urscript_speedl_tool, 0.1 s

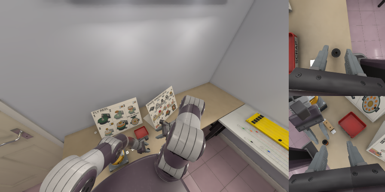R 105 753 351, -61 79 4, 5 0 100, 50. L 26 867 284, 57 81 12, 21 -1 -98, 43. Base. Camera 938, 0 69 72, 100 0 0

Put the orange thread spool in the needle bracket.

speedl(in_tool([0.000, 0.000, 0.000, 0.00, 0.00, 0.00]), a=5) # right
rq_move(119) # right
speedl(in_tool([-0.030, 0.001, 0.100, 0.00, 0.00, 0.00]), a=5) # left
rq_move(138) # left
set_base([0.000, 0.000, 0.00])
